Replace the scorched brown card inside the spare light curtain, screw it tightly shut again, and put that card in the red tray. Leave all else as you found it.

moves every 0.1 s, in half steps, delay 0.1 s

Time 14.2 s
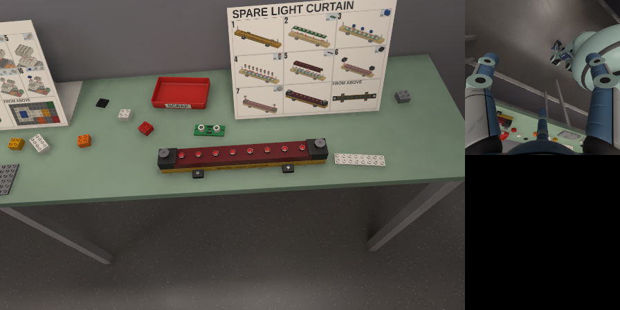C557 R459625232500600500400500495142t500418647i571541647m429541647e380526236

hold
B500499500
B502496500
B503492500
B505487499
B506483499
B508479499
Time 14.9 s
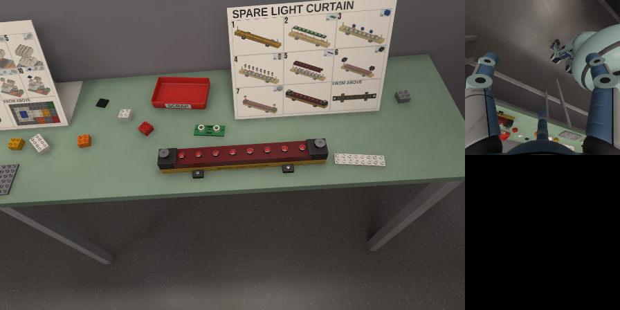C557 R462625233500600500400500495142t500418647i571541647m429541647e383526238

B509476499
B510474499
B511471499
B512468499
B513465498
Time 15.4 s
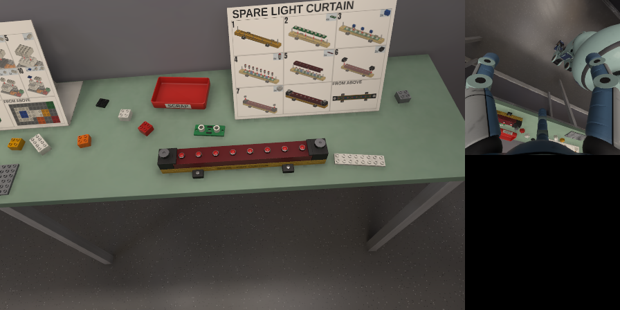C557 R475625239500600500400500495142t500418647i571541647m429541647e396526243

B513464498
B514464499
B514463499
B514463498
B514463498
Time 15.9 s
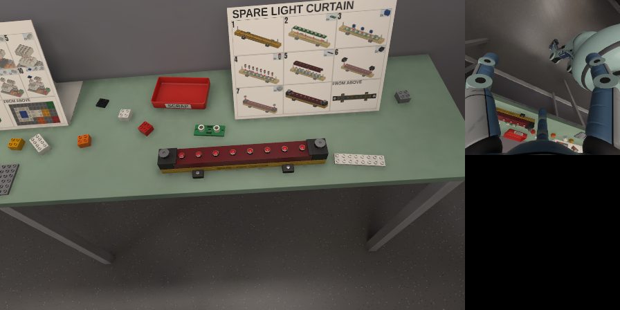C557 R495625247500600500400500496142t500418647i571541647m429541647e416526252

B514463498
B513465499
B512467499
B512469499
B511472499
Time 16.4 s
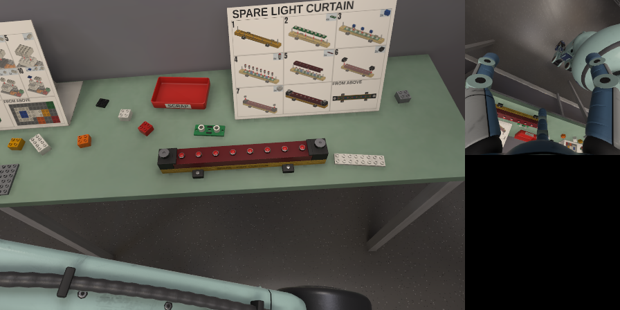C557 R515625254500600500400500496142t500418647i571541647m429541647e436526260

B510474499
B508477499
B507480499
B506484499
B504488499
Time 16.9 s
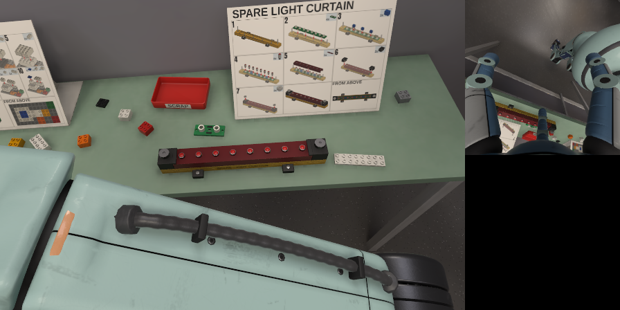C557 R529625259500600500400500497142t500418647i571541647m429541647e449526265

B503493500
hold
hold
hold
hold
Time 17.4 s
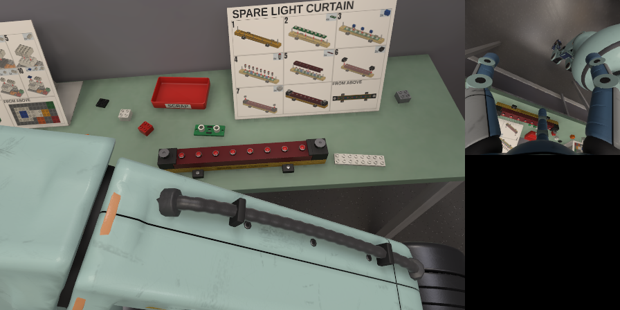C557 R532625261500600500400500497142t500418647i571541647m429541647e453526267

hold
hold
hold
R507504509500496500500t500509500i492495500m508495500
R517510522500490500500t500512500i490494500m510494500
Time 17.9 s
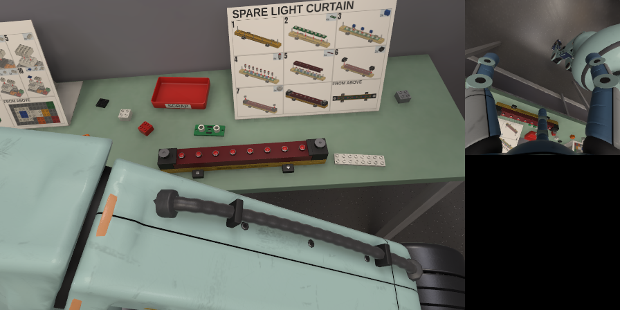C557 R532625261500600500400500496142t500419647i570541647m430541647e453526267

R531516542500482500500t500511500i491495500m509495500
R539524558500474500500t500508499i491495499m509495499
R543526571500472500500t500506500i491495500m509495500
R543528577500470500500t500505500i491495500m509495500
R541528583503468499500t500506500i490494500m510494500
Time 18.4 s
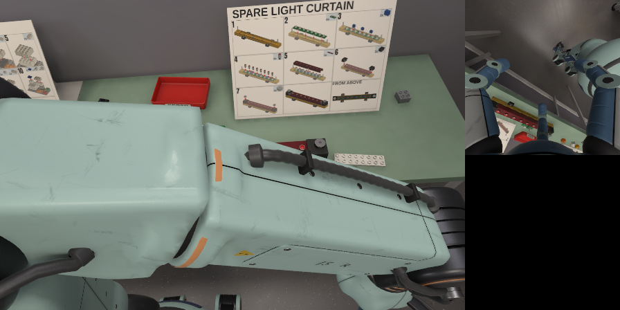C557 R541631276499600499403499475111t500435647i554531647m446531647e463527268

R536528583503470499500t500507500i490494500m510494500
R529528584503470499500t500508500i490494500m510494500
R526526587503470499500t500508500i490494500m510494500
R521526588501472498500t500508500i490494500m510494500
R516526590500472500500t500508500i489494500m511494500
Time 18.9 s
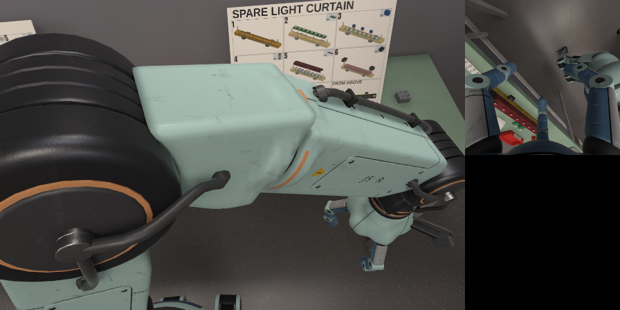C557 R550639300500600499414499449080t500446647i539522647m461522647e478531276

R512526591502472501500t500509500i489494500m511494500
R508526594503472499500t500512500i489494500m511494500
R504524594503472499500t500512500i490495500m510495500
R498524594502474501500t500512500i495497500m505497500
R493524594502474501500t500512500i497498500m503498500
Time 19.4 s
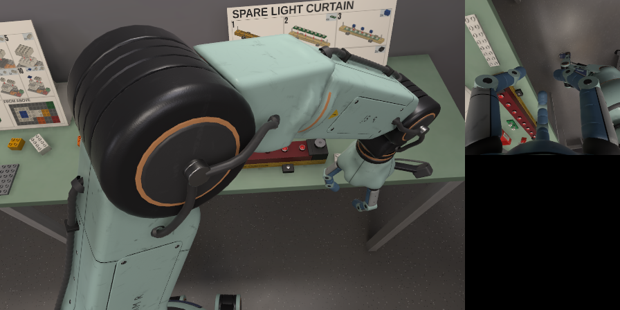C557 R552646325500600499431499428046t500463647i524514647m476514647e486538287

R491524593503474499500t500502499i496497498m504497498
R488524592503474499500t500508497i487493495m513493495
R482522590502476501500t500503499i497498499m503498499
R479522586502476501500t500511497i491495496m509495496
R479520580503478499500t500501502i507504503m493504503
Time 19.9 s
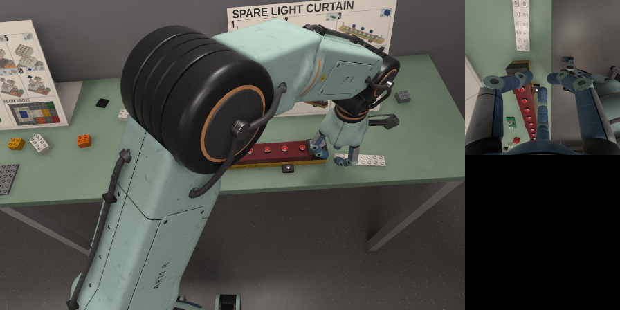C557 R548652351499600499450499413025t500474645i516509644m484509644e491547299

R486514559503484499500t500502500i499499500m501499500
R491508535502490501500t500497502i507504503m493504503
R496504516t500499501
hold
hold
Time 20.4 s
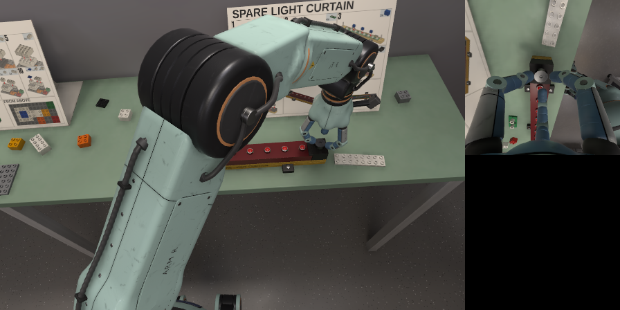C557 R545655362500600500460500408031t500475646i520511646m480511646e491553306

Ri501501500m499501500
R500500500
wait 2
R501512503
R500522504501498498500
R500528504
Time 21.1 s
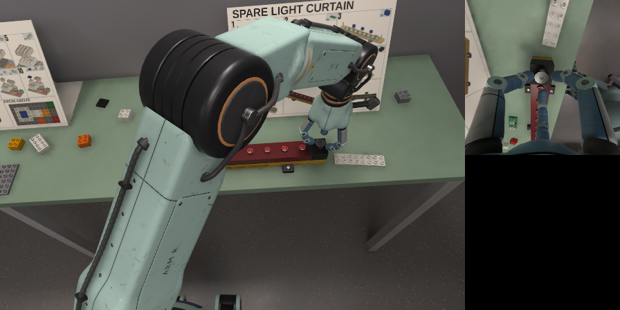C557 R545657362500600500460500408034t500475647i521513647m479513647e492553307

R499526502
R500514500
hold
R500500500
hold
Rt500505500i496497500m504497500
R500500500500498500500
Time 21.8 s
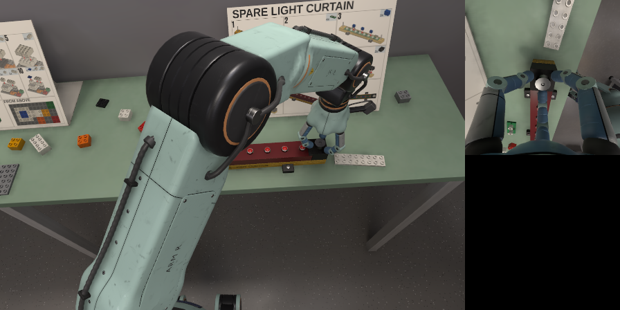C557 R545661363500600500461501408034t500475647i521513647m479513647e493555308

R501500498500496500500t500505500i496497500m504497500
R501500498500496500500t500505500i495498500m505498500
R502500501500494500500t500505500i495498500m501500500
R502500501498490499500t500503499i496498498m505498498
R500502500498482499500t500508495i489493493m513493493
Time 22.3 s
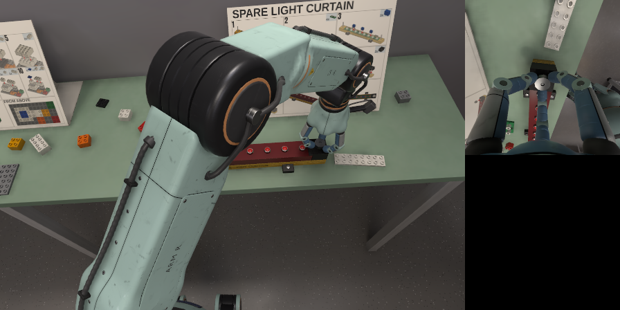C557 R545661363500600501464501407023t500482647i517510647m481510648e493555308

R500502500500464500500t500512494i485490491m519490490
R500500500500442500500m517491491
R500498500500418500500t500511495
R500498500499402502500
R500500500499396502500t500513494i485489491m519491490
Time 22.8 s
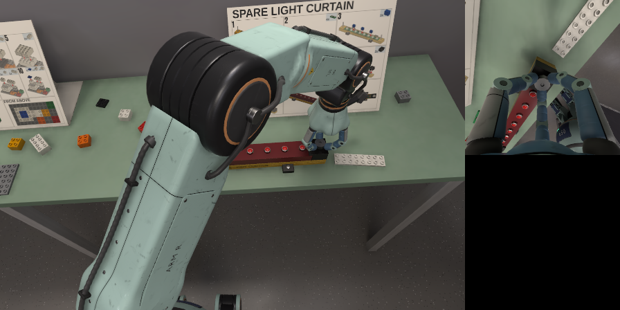C557 R545661363501600500509500400021t500483646i515510646m482509646e493555308

R500500500500392500500t500514493i483488490m521490489
R500498500500392500500t500516492i481487488m523489487
R500498500500392500500
R502500501500394500500m522489487
R503498499500396500500
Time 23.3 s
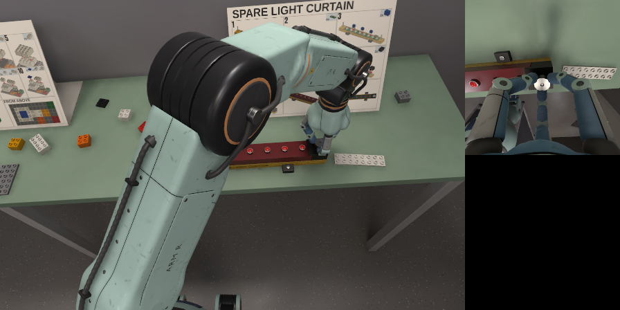C557 R545661363500600500589500455020t500483646i515509646m483509646e493555308

R503498499500396500500
R503500499500394500500
R503498499500394500500
R502498501500394500500
R502500501500394500500
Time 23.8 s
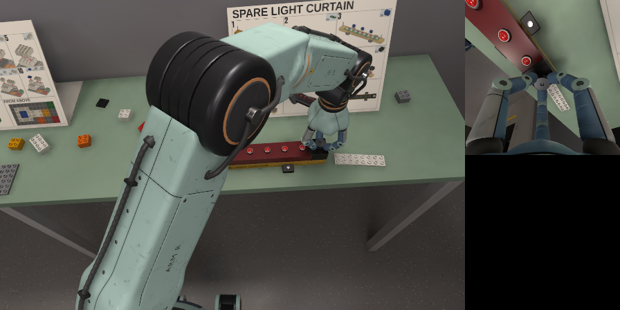C557 R545661363500600500586500552020t500482646i515509646m484509646e493555308

R502498501500394500500
R502498501500396500500
R502500501500394500500t500517491m520489488
R502498501500394500500
R502498501500392500500
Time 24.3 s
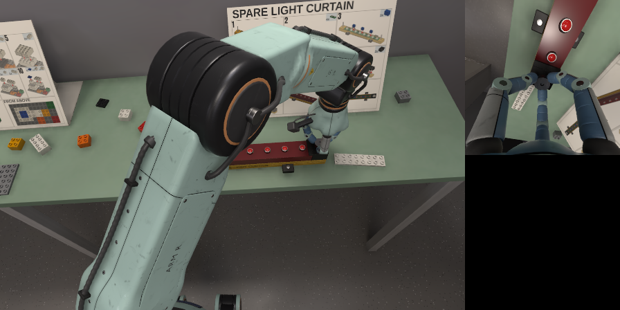C557 R545661363500600500502500600020t500482646i516509646m484509646e493555308

R504498501500392500500
R502498501501392498500
R502498501501394498500
R502498501500394500500i480487487m519487488
R502498501500392500500
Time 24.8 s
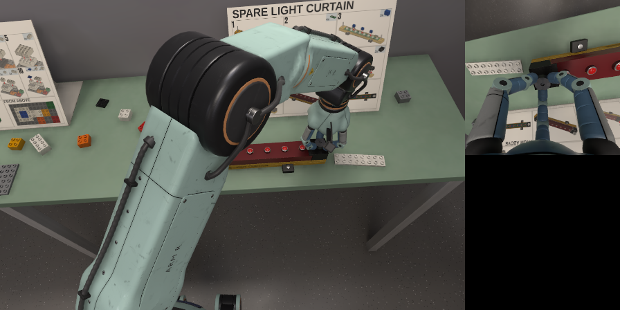C557 R545661363500600500416500555020t500483646i516509646m484510646e493555308

R502498501500396500500
R502498501500394500500
R501500503500398500500
R501500503501438498500
hold
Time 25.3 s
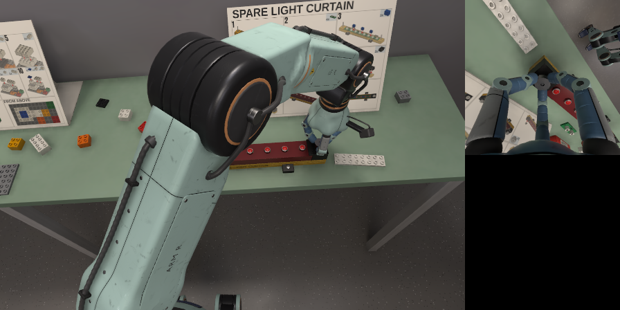C557 R545661363500600500409500458020t500483646i516509646m484509646e493555308

hold
hold
Rt500508497i490492495m510493495
R502498501500506500500t500499500i499500500m501500500
R502498501500512500500t500498500i502501500m498501500
R501500503500518500500t500496500i503502500m497502500
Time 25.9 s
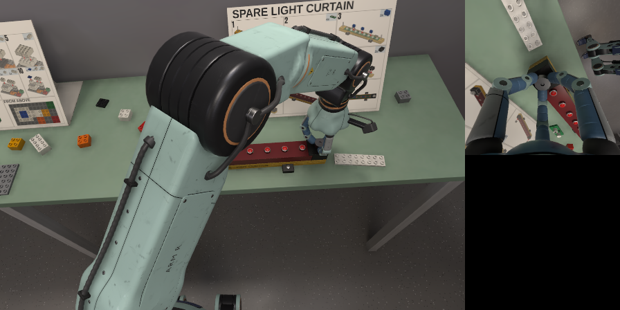C557 R545661363500600500413500451022t500482646i516510647m483510647e493555308

R500500500500538500500i503502499m497501499
R500500500500560500500
R500500500502582501500t500498500
R500502500500602500500i501500500m499500500
R500500500500606500500t500498500
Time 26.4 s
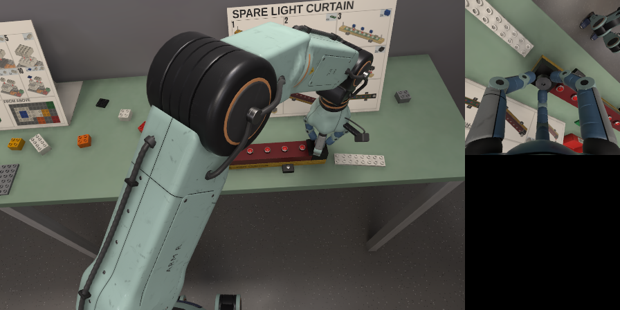C557 R545661363500600500400500496030t500478646i520512646m480512646e493555308

R500500500500610500500
R500500500500610500500
R500500500500608500500
R500500500500610500500
R500500500500608500500
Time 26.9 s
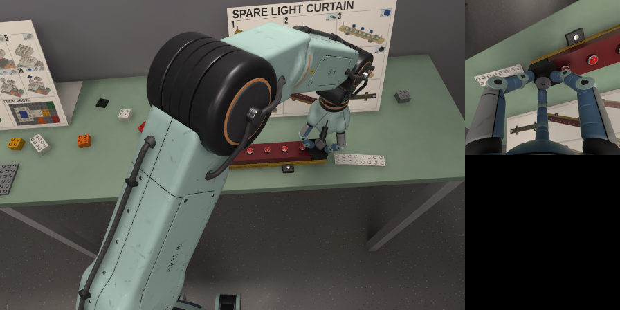C557 R545661363500600500445500584032t500476646i520512646m479512646e493555308

R500500500500610500500
R500500500500608500500
R500500500500608500500
R500500500500610500500
R500500500500612500500
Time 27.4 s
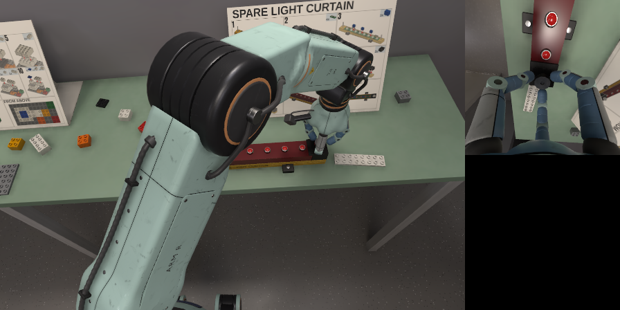C557 R545661363500600500544500590032t500476646i520512646m479512646e493555308

R500500500500608500500
R500500500501608498500
R500500500501610498500
R500500500502610501500
R500500500502610501500
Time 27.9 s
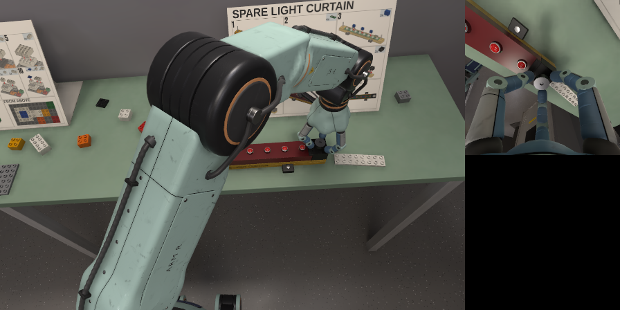C557 R545661363500600500600500507032t500476646i520512646m479512646e493555308

R500500500500610500500
R500500500500610500500
R500500500500608500500
R500500500500608500500
R500500500500610500500
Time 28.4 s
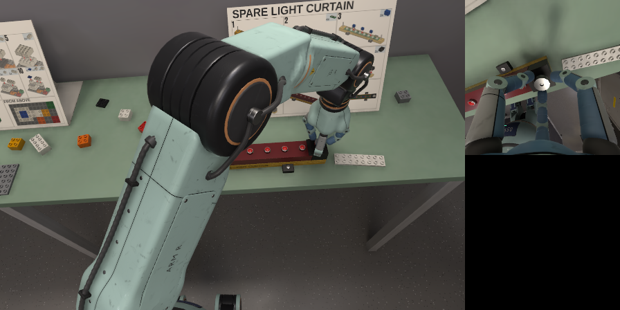C557 R545661363500600500556500417032t500476646i520512646m479512646e493555308

R500500500500610500500
R500500500498608499500
R500500500498602499500
R500500500500564500500
hold
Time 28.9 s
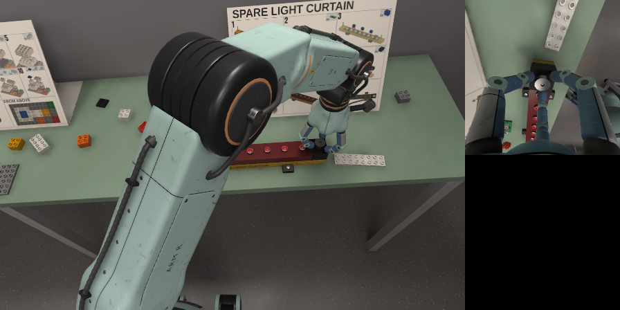C557 R545661363500600500458500409032t500476646i520512646m479512646e493555308

hold
hold
R499500502500498500500t500504500i497498500m503498500
R500500500500496500500
R500500500500494500500t500504500m504498500
